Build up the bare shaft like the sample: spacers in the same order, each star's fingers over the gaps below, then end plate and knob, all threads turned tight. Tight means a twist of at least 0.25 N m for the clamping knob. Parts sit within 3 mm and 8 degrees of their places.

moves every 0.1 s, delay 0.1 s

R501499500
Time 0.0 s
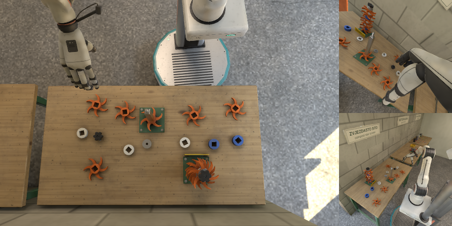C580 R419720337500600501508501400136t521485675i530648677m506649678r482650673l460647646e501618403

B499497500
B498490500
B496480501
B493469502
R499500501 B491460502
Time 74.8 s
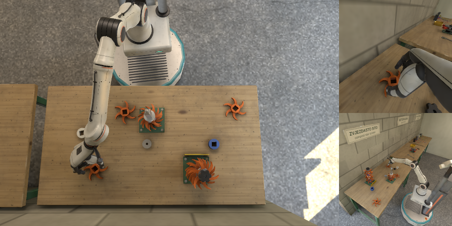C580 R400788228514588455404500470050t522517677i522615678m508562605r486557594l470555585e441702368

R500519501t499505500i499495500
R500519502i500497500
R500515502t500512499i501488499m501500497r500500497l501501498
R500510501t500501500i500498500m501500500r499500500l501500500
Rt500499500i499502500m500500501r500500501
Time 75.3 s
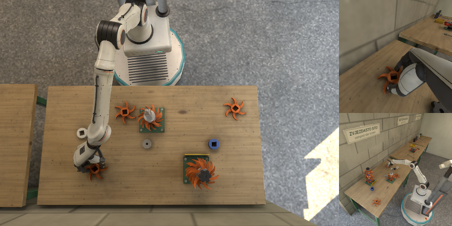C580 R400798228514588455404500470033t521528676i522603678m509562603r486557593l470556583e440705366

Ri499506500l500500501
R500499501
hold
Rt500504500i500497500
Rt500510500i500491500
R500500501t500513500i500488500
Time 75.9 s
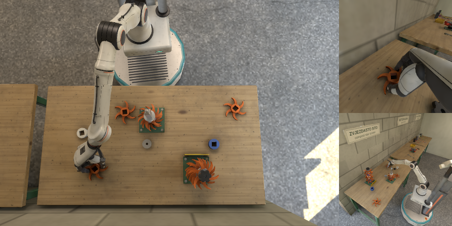C580 R400798228514588455404500470036t521527677i521607678m509562605r486557594l470556584e440705366

Rt500501500i500493500
Rt501508498i501492498m500500499r500500498l500500499
Rt502523494i503478494m500500496r500500496l501500496
Rt503538488i505466489m500500495r500500496
Rt503537488i505466489m500500495r500500496l501501496
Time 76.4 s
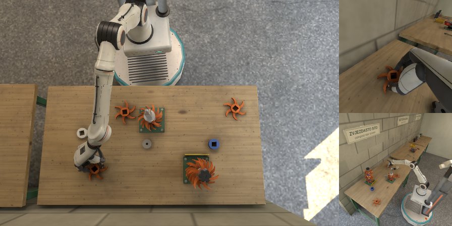C580 R400799228514588455404500470025t522534676i522599677m509561602r486557591l470556582e440705365

Rt503539488i505464488m500500495r500500496l501501496
Rm500500496r500500496
Rm500500496r500501496l500501497
R500497501i505463488m500500496r499501496l500501497
R501488502t504538488m500500496r499501496l500501497
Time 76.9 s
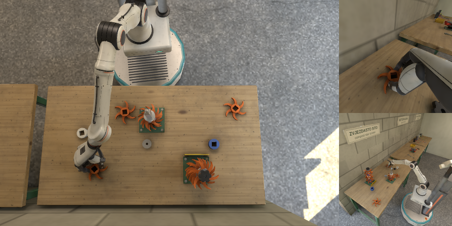C580 R400799228514588455404500470024t521535676i522599677m509562596r487557586l470557577e440705365

R503477503500499501500m500501496r499501496l500501497
R511467510500497501500
R519463518500495500500m500502498r500502498l500501498
R525462525500493500500
R529464528500492500500
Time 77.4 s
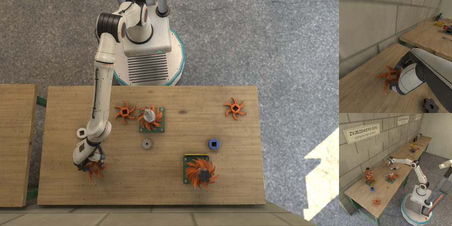C580 R404786232515588455406500467025t521536676i523599678m509563590r486559580l469559573e442698372

R530465528501491499500r499502499
R530464528501491499500
R529463528501491499500
R529462527501491500500
R528459526501490500500
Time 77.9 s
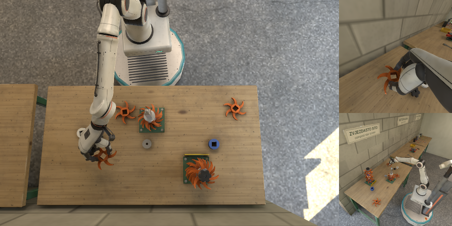C580 R420767247522588458412499453025t521536676i523599678m509564590r485561579l469559572e447684392

R527459524501491499500
R526458523501491499500
R526456523501491499500
R525456523501491499500
R524456522500491499500
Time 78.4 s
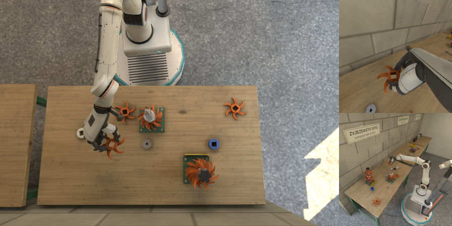C580 R435745259528588462420499440025t521536676i523599678m509564590r485561579l469559572e451678410

R526456522500490499500
R527459523501490499500t506538488m500500499
R530462526501489499500
R532466529501487499500
R535475531500486499500
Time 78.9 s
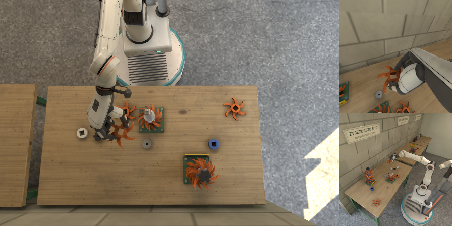C580 R449723272534588468431500427025t523536676i523599678m509564589r485561579l469559572e453675424

R538484532500485499500
R539494534501484499500
R536500532501484499500
R527508523501488499500
R516512513500493499500
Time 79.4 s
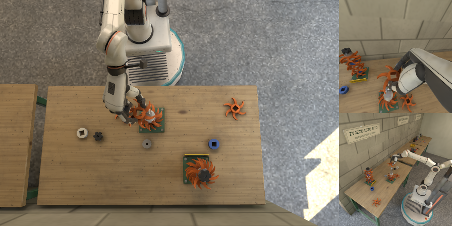C580 R469716290541588478453500412025t523536676i523600678m509564589r485561579l469559572e453676438

R506510505
hold
R499500501
R500500501501500500500
hold
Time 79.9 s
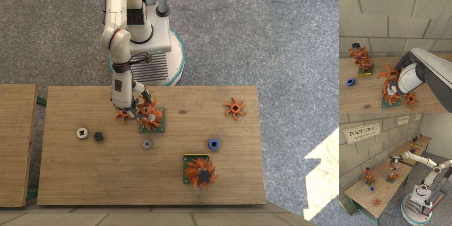C580 R474720293543588481459500409025t523536676i523600678m509564589r485561579l469559572e453676441

hold
R499508500
R498518500500501501500
R498524501
R499523501499501501500
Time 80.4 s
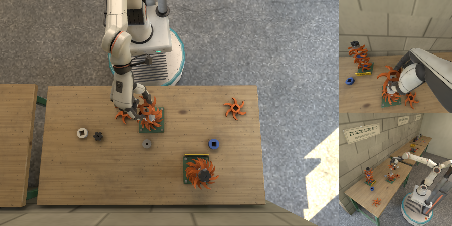C580 R473724293542589481458501409025t523536676i523600678m509564589r485561579l469559572e453676441

R499520501
R499517500
R499520500
R500527501
R500536500
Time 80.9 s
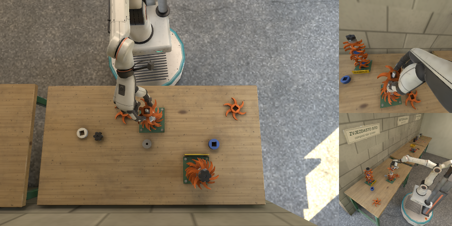C580 R473736293541589480458500409025t523536676i523600678m509564589r485561579l469559572e452676442

R499542500
R499541500
R499532501
R499521501
R499513500t503537488
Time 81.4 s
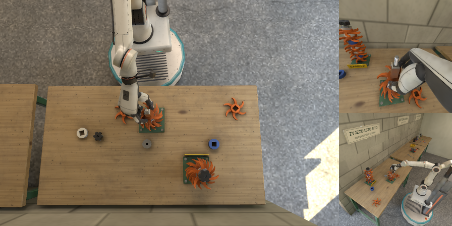C580 R473756293542589480458500409025t523535676i523599678m509564589r485561579l469559572e453676438

hold
R500501501
hold
hold
R500500500t502528492i503472492
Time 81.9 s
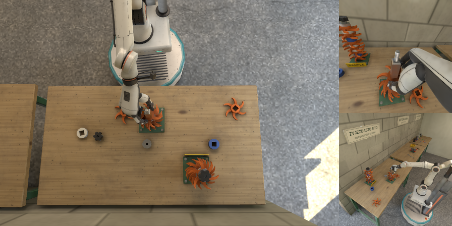C580 R473759293541589480457500409025t523535676i523599678m509564589r485561579l469559572e453675438

Rt500510498i500490498
R500499500t500499500i500501500
Rt500499500i500501500
Rt500499500i500502500
Rt500499500i500502500
Rt500494500i500505500m500499503r500499502l500499502
Rt499486500i500512500m500499508
R499498501t498481499i499516500m500497510r500497508l501497507
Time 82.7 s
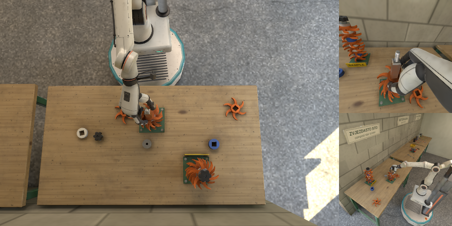C580 R473759293541589480458500409034t523529677i522605678m509563591r485560581l468559573e453675438

R499489501t499488500i499510500m500499510r500498505l501498505
R500477501t499496500i499503500m500500508r501496506l502497505
R500462500r501498505l501499506
R500452500t500501500m500500503
R500445501r500500503
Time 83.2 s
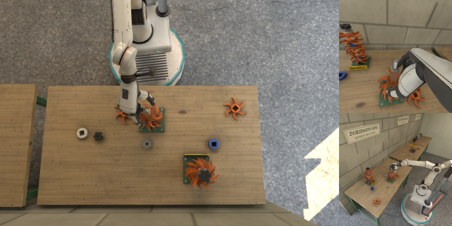C580 R473744293541589480457499410053t521515676i521617678m509562604r486556591l470555583e452676441

R501446501m500500501r499501502
R511454495501500500500r499501502l500500501
R524465488501501500500
R536483482500503500500
R544501478500504500500
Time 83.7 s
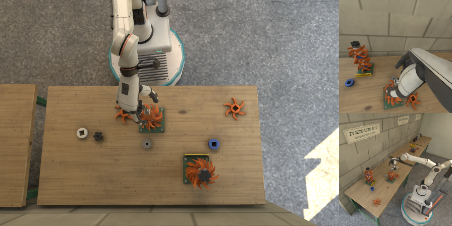C580 R480723290540589480456500410053t521515676i521617678m509562605r486557593l469555585e452676439

R549511476500505500500l501500500
R549514477500506499500
R547516479499507499500
R546519480499509499500
R545523481499512499500
